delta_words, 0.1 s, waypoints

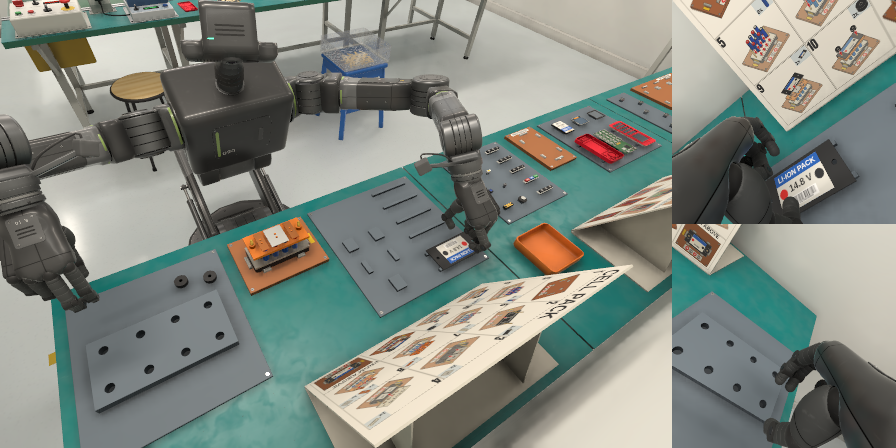R -362 492 294, 0 100 0, 51 0 -86, 38, tips 15 20 125, 24 74 125, 6 73 125, -10 40 66, -21 39 59. L 298 592 490, -1 100 0, -50 0 86, 31, tips 16 -15 107, 16 -79 107, 6 -44 75, -10 -40 66, -21 -39 60. Base. Camera 639, 4 75 66, 100 -5 0

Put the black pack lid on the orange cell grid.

R left 1 tipaway 0 close 1t500500500i500499500m500500500r500500499l500500500 L down 1 tipaway 0 open 1t500500500i500500500m500500500l500500500 B500500500
